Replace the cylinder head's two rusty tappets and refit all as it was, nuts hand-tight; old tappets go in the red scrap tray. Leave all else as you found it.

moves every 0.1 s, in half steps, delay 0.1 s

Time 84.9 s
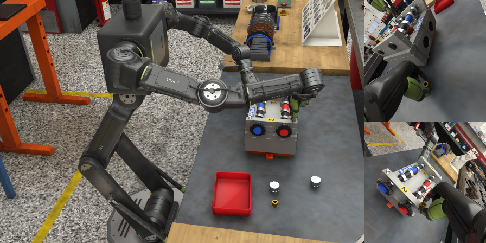C535 R578715555501600501498499600003t518535624i515561625m507545562r490543556l478542551e508674530 L553753637501600497462503592012t515472624i515434625m507457573r490460565l478461558e501697722

R494494500t500510497i502489497
R492478499t500515495i502486495
R484462496502504501500t500516494i502484494 Ll500500501
R462462492502508501500i503484495
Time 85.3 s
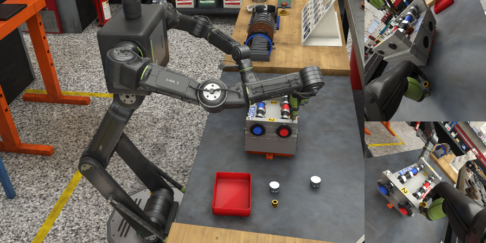C535 R577711554501600501499499600003t517535624i515561625m507545562r490543556l478542551e507674528 L553754637501600497462503592012t515472624i515434625m507457574r490460566l479461559e501697722

R439474487500510500500t500515495i502485495
R423484483500514500500
R409496480502520501500t500513496i502485495
R397508479503526503500t500512496i502486495
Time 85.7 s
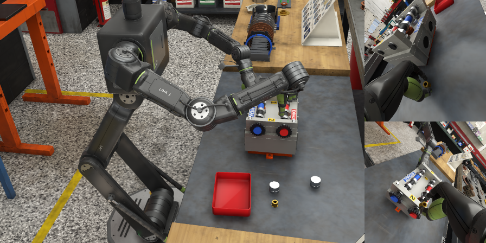C535 R562707551501600501509499600003t517535624i515562625m507545562r490543556l478542551e494685512 L553753637501600497462503592012t515472624i515434625m507457574r490460566l479461560e501697722

R387520477503536503500i502487496
R381530475503548503500t500511496i502488496e366542420
R381548475504554506500t500511497
R388564478504554506500
